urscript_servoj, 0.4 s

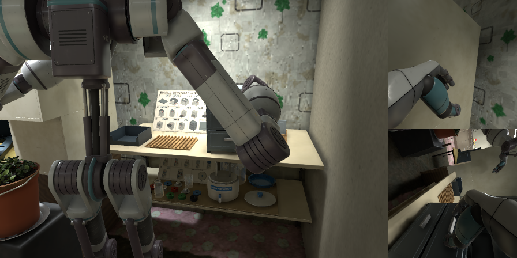R joints -15 33 30 124 80 -67 -104, 459 -441 946, 71 -10 -70, 12 99 -2, 41, tips 22 16 153, 22 100 155, 9 56 85. L joints 35 51 -27 136 -9 -85 101, 656 298 1217, 79 -11 -60, -47 -73 -49, 56, tips 22 -20 153, 30 -96 155, 6 -96 154. Torso joints 555. Base. Camera -828 -343 1253, 96 6 -27, 5 -100 -3
servoj([-0.2632, 0.5794, 0.5303, 2.1574, 1.3882, -1.1617, -1.8201]) # right
rq_move(167) # right
set_thumb([0.022, 0.016, 0.153]) # right
set_index([0.022, 0.100, 0.155]) # right
set_middle([0.009, 0.056, 0.085]) # right
servoj([0.6047, 0.8850, -0.4650, 2.3732, -0.1613, -1.4861, 1.7644]) # left
rq_move(135) # left
set_thumb([0.022, -0.020, 0.153]) # left
set_index([0.030, -0.096, 0.155]) # left
set_middle([0.006, -0.096, 0.154]) # left
set_torso([0.555])
set_base([0.000, 0.000, 0.0000])

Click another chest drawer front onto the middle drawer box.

rq_move(173) # right
set_thumb([0.021, 0.018, 0.153]) # right
set_index([0.021, 0.098, 0.155]) # right
set_middle([0.009, 0.055, 0.093]) # right
set_thumb([0.022, -0.020, 0.154]) # left
set_middle([0.005, -0.096, 0.155]) # left
set_base([0.000, 0.000, 0.0001])
